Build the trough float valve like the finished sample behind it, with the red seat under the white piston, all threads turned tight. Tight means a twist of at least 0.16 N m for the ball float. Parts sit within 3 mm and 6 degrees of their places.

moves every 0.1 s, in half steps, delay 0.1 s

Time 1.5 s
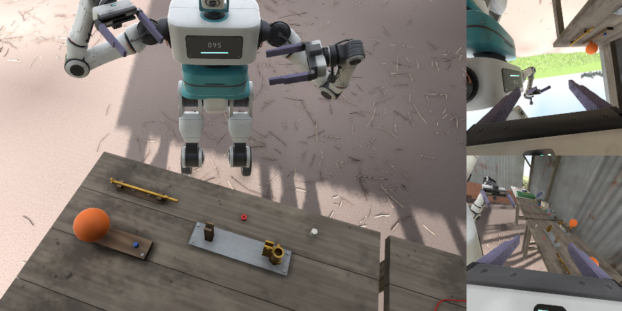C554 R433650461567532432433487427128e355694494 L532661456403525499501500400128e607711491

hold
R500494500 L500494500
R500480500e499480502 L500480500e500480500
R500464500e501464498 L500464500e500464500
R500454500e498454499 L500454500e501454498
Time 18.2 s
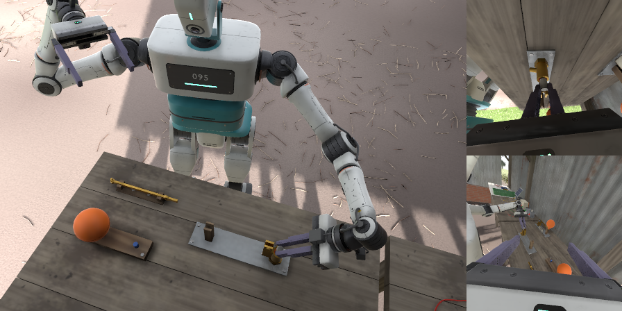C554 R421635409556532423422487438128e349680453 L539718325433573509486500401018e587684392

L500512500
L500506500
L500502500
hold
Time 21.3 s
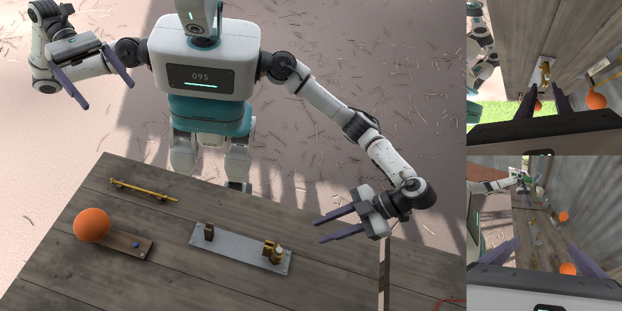C554 R424645398564549441439486422128e348678453 L564699331429569490514500401038e604678408

R505568454515480513500e498492501
R503574455513482512500e500494500
R501582461513482512500e499496502
R499586466514482510500e499494502
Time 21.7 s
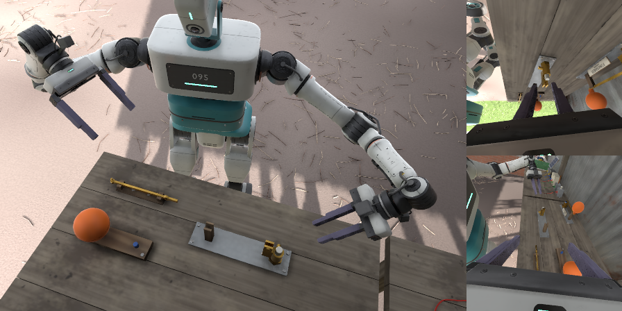C554 R425660388566561457453490412128e348677453 L564699331429569490514500401038e604678408

R496586472514484510500e497494503
R493582479512486510500e496494505
R494576486510488507500e499496504 L500500500
R494568492508490507500e499496504
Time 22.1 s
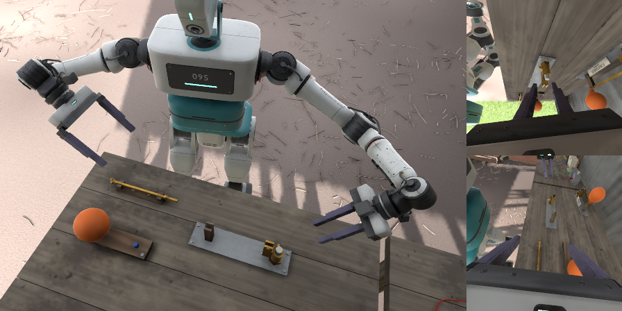C554 R424679382566569472465496406128e348676453 L564700331429569490514500401038e604678408

R495556496507492506500e499496504
R495540496505496504500e499496502
R496522499503498503500e500498500
Re500498500
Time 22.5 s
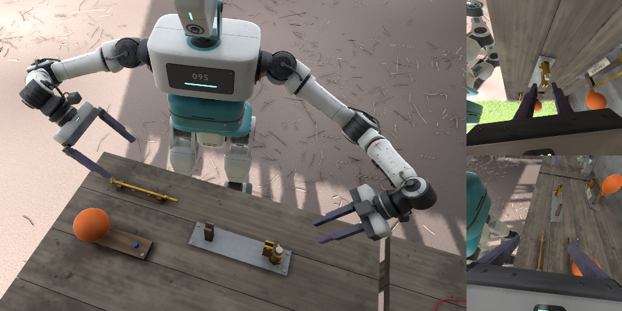C554 R423690381565573480470500405128e347675454 L564700331429569490514500401038e604678408

hold
hold
hold
R504524499500500500460
R507550498500500500460
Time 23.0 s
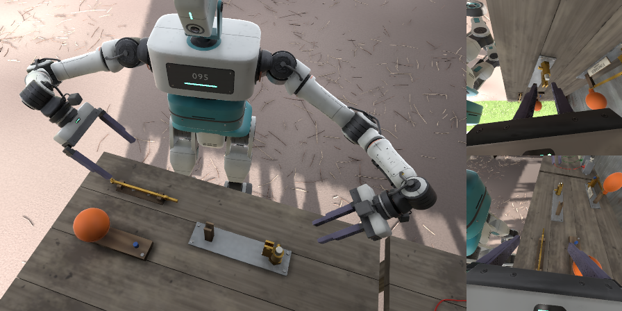C554 R423690381565573480470500404128e347675454 L564700331429569490514500401038e604678408

R509572496500500500460
R511586497
R513592498500500500460
R514590496500500500460
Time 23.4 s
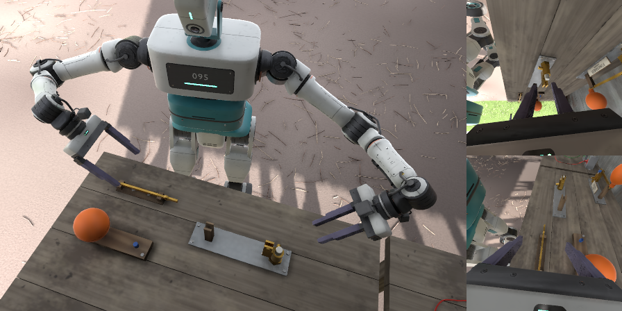C554 R425705381565573480471500404103e348678458 L564700331429569490514500401038e604678408

R516580496500500500460
R518566495500500500470
R516552494
R514540496
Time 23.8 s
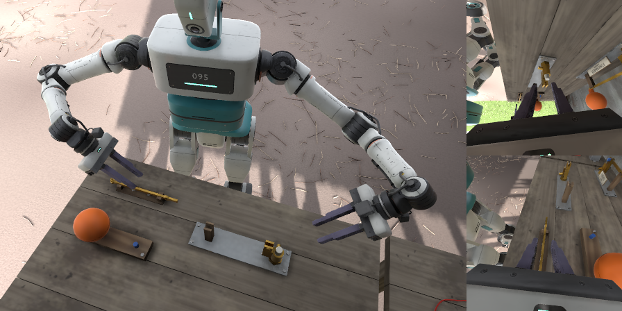C554 R429723380566573480471500404035e350685459 L564700331429569490514500401038e604678408

R507522498
R502506499
hold
hold
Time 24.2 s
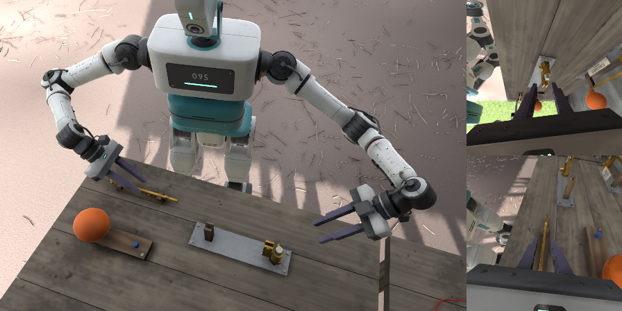C554 R430728379565573480471500404035e352688459 L564700331429569490514500401038e604678408

R504514499
R509530498
R509534496498500499500
R507528496498500499466
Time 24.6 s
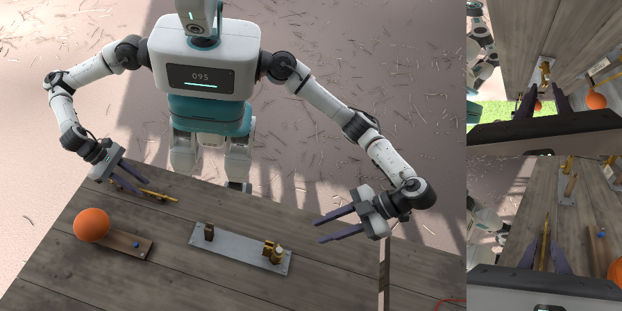C554 R432732379565573480471500404035e352690458 L564700331429569490514500401038e604678408

R504518499
R502508501
hold
hold
